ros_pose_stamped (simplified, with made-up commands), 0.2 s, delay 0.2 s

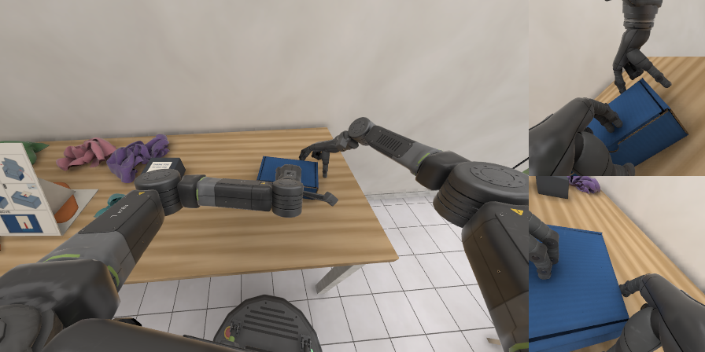R 623 -87 853, -21 15 -97, 58 81 0, 96, tips 15 -12 123, 24 102 126, 7 106 125, -9 41 66, -21 39 59. L 496 -12 878, 31 0 -95, -95 1 -31, 53, tips 15 -13 124, 24 -80 125, 6 -81 125, -10 -41 66, -22 -39 59. Base. Head 10 45. Camera 103 13 1358, 66 12 -75, 17 -99 -1
right_pose: {position: {x: 0.6229, y: -0.0873, z: 0.8533}, orientation: {x: -0.304, y: -0.944, z: -0.040, w: 0.124}}
right_gripper: {position: 0.0960}
right_thumb: {thumb_x: 0.0149, thumb_y: -0.0120, thumb_z: 0.1231}
right_index: {index_x: 0.0235, index_y: 0.1018, index_z: 0.1255}
right_middle: {middle_x: 0.0066, middle_y: 0.1060, middle_z: 0.1251}
right_ring: {ring_x: -0.0094, ring_y: 0.0405, ring_z: 0.0658}
right_little: {little_x: -0.0214, little_y: 0.0392, little_z: 0.0595}
left_pose: {position: {x: 0.4959, y: -0.0119, z: 0.8783}, orientation: {x: -0.696, y: 0.700, z: -0.113, w: 0.112}}
left_gripper: {position: 0.0526}
left_thumb: {thumb_x: 0.0150, thumb_y: -0.0131, thumb_z: 0.1244}
left_index: {index_x: 0.0238, index_y: -0.0802, index_z: 0.1255}
left_middle: {middle_x: 0.0064, middle_y: -0.0813, middle_z: 0.1249}
left_ring: {ring_x: -0.0095, ring_y: -0.0405, ring_z: 0.0655}
left_little: {little_x: -0.0215, little_y: -0.0392, little_z: 0.0594}
base: {forward: 0.0000, left: 0.0000, turn_left: 0.000}
head: {pan: 0.168, tilt: 0.781}

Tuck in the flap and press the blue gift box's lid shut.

right_pose: {position: {x: 0.6228, y: -0.0872, z: 0.8533}, orientation: {x: -0.303, y: -0.944, z: -0.040, w: 0.124}}
right_thumb: {thumb_x: 0.0150, thumb_y: -0.0125, thumb_z: 0.1226}
right_index: {index_x: 0.0234, index_y: 0.1064, index_z: 0.1241}
right_middle: {middle_x: 0.0065, middle_y: 0.1053, middle_z: 0.1250}
right_ring: {ring_x: -0.0094, ring_y: 0.0406, ring_z: 0.0659}
right_little: {little_x: -0.0212, little_y: 0.0392, little_z: 0.0595}
left_pose: {position: {x: 0.4965, y: -0.0114, z: 0.8725}, orientation: {x: -0.696, y: 0.701, z: -0.112, w: 0.111}}
left_gripper: {position: 0.0506}
left_thumb: {thumb_x: 0.0151, thumb_y: -0.0129, thumb_z: 0.1244}
left_index: {index_x: 0.0238, index_y: -0.0799, index_z: 0.1255}
left_middle: {middle_x: 0.0063, middle_y: -0.0777, middle_z: 0.1251}
left_ring: {ring_x: -0.0095, ring_y: -0.0406, ring_z: 0.0663}
base: {forward: 0.0000, left: -0.0001, turn_left: 0.000}
head: {pan: 0.165, tilt: 0.780}
